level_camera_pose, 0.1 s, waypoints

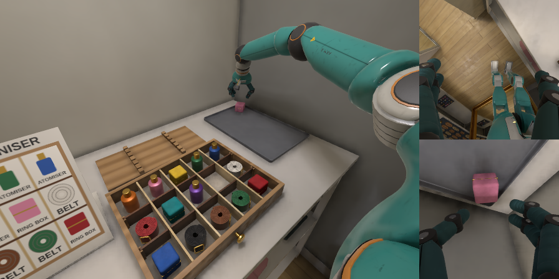R 151 381 925, 7 91 42, -94 -8 33, 55, tips 0 -36 146, 12 36 146, -12 36 147. L -171 261 -156, -1 100 0, 7 0 100, 126, tips 0 75 145, 12 -74 147, -12 -74 147. Base. Camera 1323, -1 58 81, 100 2 0
R538595481507591542406492533055t500500500i500500500m500500500 L457565211499600500507500600126t500500500i500500500m500500500 B500500500

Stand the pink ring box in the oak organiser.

R538600483507590542406492532056 L457565211500600500507500600126
